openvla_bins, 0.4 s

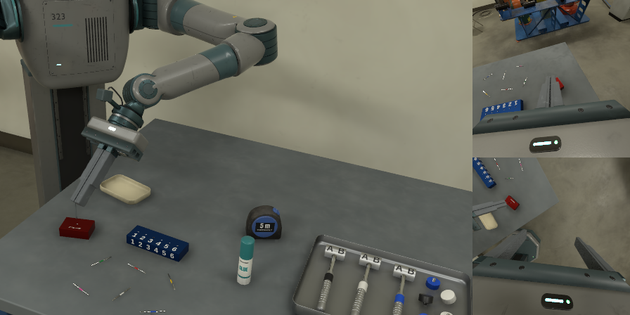R -519 -72 908, -7 87 48, -87 18 -47, 128. L -311 82 1064, -43 86 -29, -86 -30 41, 1. Camera 680, 7 -87 -48

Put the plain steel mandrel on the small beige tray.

128 128 128 128 128 128 255 128 125 126 128 128 128 0
